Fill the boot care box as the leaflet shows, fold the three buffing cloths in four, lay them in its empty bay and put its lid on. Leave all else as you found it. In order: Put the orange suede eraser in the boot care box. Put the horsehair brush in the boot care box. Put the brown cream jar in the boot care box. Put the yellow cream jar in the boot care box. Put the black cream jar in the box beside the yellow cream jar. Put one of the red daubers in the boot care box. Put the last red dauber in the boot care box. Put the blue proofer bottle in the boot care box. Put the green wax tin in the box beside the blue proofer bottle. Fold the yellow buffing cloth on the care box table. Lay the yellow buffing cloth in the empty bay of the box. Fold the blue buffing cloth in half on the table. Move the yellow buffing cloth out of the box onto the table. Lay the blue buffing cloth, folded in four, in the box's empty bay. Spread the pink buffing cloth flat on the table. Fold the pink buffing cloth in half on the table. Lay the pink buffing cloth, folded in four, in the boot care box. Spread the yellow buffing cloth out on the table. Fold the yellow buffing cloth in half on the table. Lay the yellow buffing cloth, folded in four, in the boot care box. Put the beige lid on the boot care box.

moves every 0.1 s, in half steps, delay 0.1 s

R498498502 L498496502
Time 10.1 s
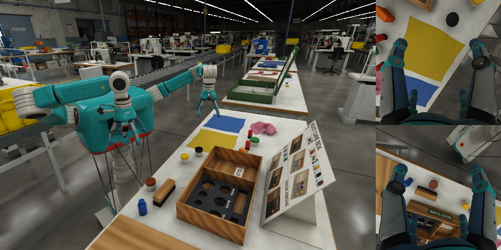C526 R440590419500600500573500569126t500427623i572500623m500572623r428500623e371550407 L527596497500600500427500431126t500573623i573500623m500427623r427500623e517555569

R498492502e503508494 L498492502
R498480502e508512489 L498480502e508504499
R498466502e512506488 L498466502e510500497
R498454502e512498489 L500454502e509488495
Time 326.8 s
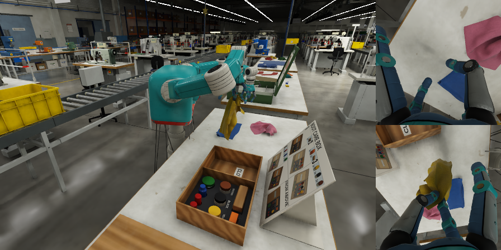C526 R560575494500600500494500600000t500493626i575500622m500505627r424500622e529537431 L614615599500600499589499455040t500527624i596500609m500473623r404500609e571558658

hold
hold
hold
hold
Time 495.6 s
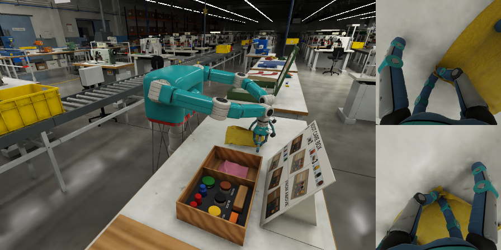C526 R605649496500600500408500540000t500493624i576500622m500506625r425500622e538581472 L623648538500600500459500409000t500506622i578500621m500492622r422500621e596577603

L501498506t500518501i514500491m500483501
Lt500513501i510500493m500486502r490500493
L499498504t500505500m500494501r493500495
L501498506i504500497r495500496
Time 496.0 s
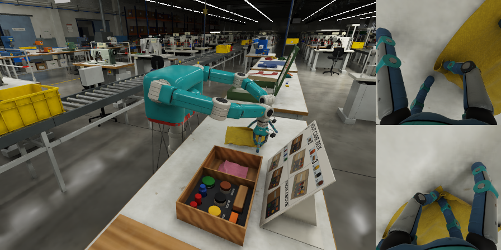C526 R605649496500600500408500540000t500493624i576500622m500506625r425500622e538581472 L624648539500600500459500409034t500524623i593500611m500477623r408500612e596577604

L501500506t500499500r497500497
L501498506
Li501500499r499500499
L501496506
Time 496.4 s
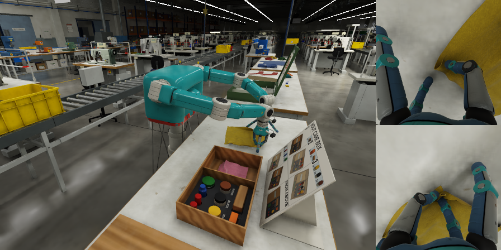C526 R605649496500600500408500540000t500493624i576500622m500506625r425500622e538581472 L624648540500600500459500409034t500524623i595500610m500476623r404500609e596577605

L501498506
L501498508
L503498510
L503498510
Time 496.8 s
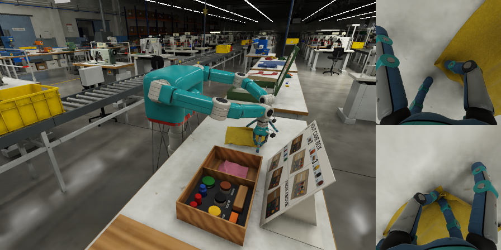C526 R605649496500600500408500540000t500493624i576500622m500506625r425500622e538581472 L625648542500600500460500409034t500524623i595500610m500476623r404500608e596577607

L503498510
L502498512
L504498513
L504498513
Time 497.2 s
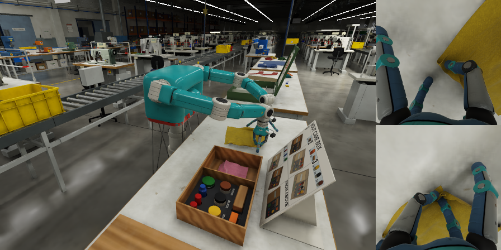C526 R605649496500600500408500540000t500493624i576500622m500506625r425500622e538581472 L626648544500600500459500409034t500524623i595500610m500476623r404500608e596577608

L504498513
L504498515
L504498517
L504498517
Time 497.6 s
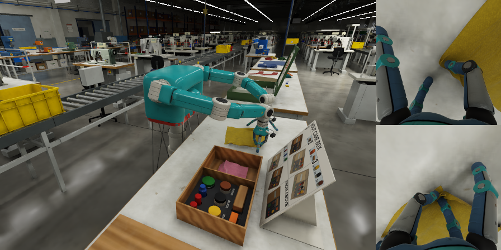C526 R605649496500600500408500540000t500493624i576500622m500506625r425500622e538581472 L627649547500600500459500409034t500524623i595500610m500476623r404500608e597577611

L504498517
L506498517
L506498517
L506496517
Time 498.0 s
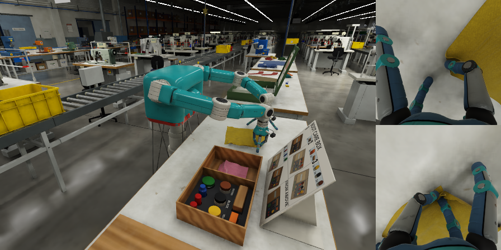C526 R605649496500600500408500540000t500493624i576500622m500506625r425500622e538581472 L628649551500600500460500409034t500524623i595500610m500476623r404500608e597577614

L504496517
L504498517
L504498517
L506496515
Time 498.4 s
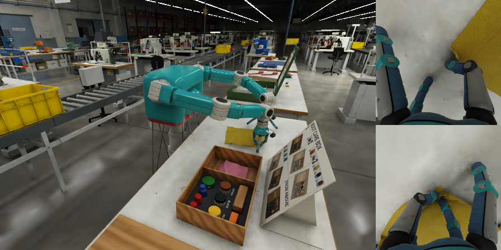C526 R605649496500600500408500540000t500493624i576500622m500506625r425500622e538581472 L630649554500600500459500409034t500524623i595500610m500476623r404500608e597576617

L506496515t500503500m500497500
L504494517
L502488516
L502482514
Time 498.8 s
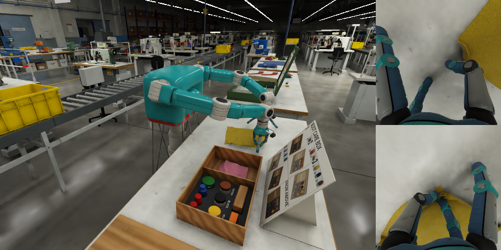C526 R605649496500600500408500540000t500493624i576500622m500506625r425500622e538581472 L631648558500600500460500409039t500526623i595500610m500474623r404500608e597575620

L502476512
L502476512
L501478510
L501482508
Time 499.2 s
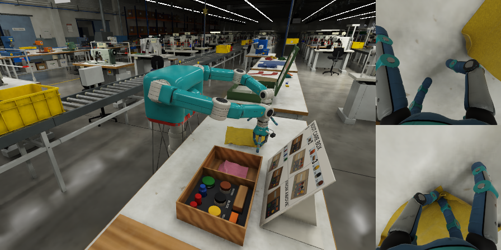C526 R605649496500600500408500540000t500493624i576500622m500506625r425500622e538581472 L632644560501600500459500409040t500527623i595500610m500473623r404500608e597573623

L499486506
hold
hold
hold
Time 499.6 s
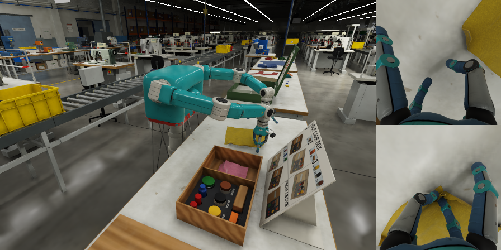C526 R605649496500600500408500540000t500493624i576500622m500506625r425500622e538581472 L632642561501600500459500409040t500527623i595500610m500473623r404500608e597572624

R500500500t500513493i502500499m500482489r498500499 L498494500500494500500t500508500m500492500
R502498500500502500500t500501497i510500495m500496495r490500495 L494490501500488500500
R502498498t500488498i515500491m500512498r484500490 L488484500500482500500t500506500
R502498498t500484499i512500493m500518499 L486478502500476500500
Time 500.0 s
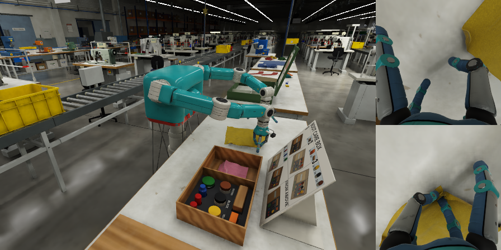C526 R605649495500600500409500541002t500491623i583500618m500507623r417500618e538581472 L631641561500600500467500406054t500534623i595500610m500467623r404500608e597571624

R502498500t500483500i511500492m500519500r489500492 L484474502500472500500
R502496500t500492500i509500493m500512500r492500494 L480474501500468500500
R502496498m500505500 L476476501500466500500
R502496498r497500497 L476478501500466500500e498482512
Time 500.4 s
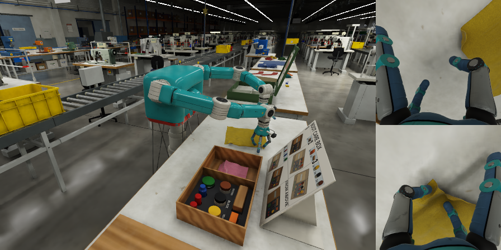C526 R606649495500600500409500541034t500476623i595500610m500524623r405500610e538581474 L627636562500600500490500401055t500534623i595500610m500466623r404500608e597569627

R504498501 L476480499498466500500
R502498500 L476484497498466500500
R502498498 L478488495500466500500
R503496496 L480490495500466500500
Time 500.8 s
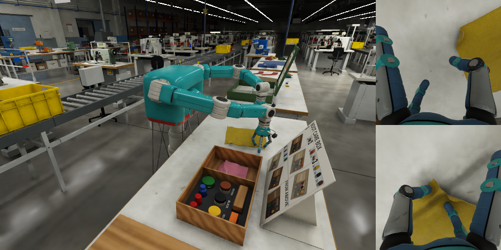C526 R607649495500600500409500541035t500476623i596500609m500524623r404500608e538581475 L622633561500600500512500401055t500534623i595500610m500466623r404500608e597566628

R502496498 L478492495500466500500
R502496500t500497500m500503500 L477494495500466500500
R502488500 L477494493500466500500
R498480500 L477496493500466500500
